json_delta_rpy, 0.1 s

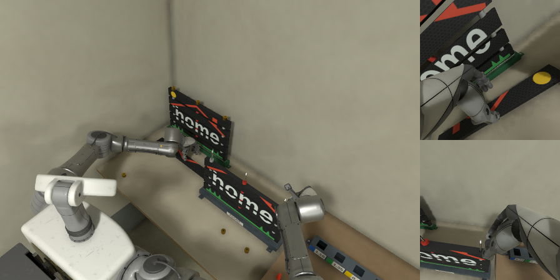R 635 -423 342, 15 48 -86, 95 -31 0, 5, tips 17 35 122, 18 65 124, 7 47 73, -11 45 65. L 803 182 73, 0 0 -100, -99 15 0, 59, tips 13 -14 134, 24 -89 135, 6 -89 135, -11 -89 131. Base. Camera -131 -519 1270, 62 39 -68, 56 -83 4

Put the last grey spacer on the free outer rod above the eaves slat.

{"right": {"position": {"x": 0.5, "y": 1.1, "z": -0.1}, "grip": 0.00}}
